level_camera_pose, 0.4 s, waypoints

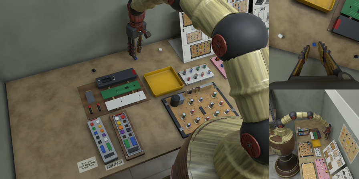R 21 900 920, 0 100 0, -73 0 -68, 34. Base. Camera 957, 1 80 60, 100 -2 0
R505725480500600500427500432034 B500500500

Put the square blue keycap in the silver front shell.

R505727480500600501427500432034
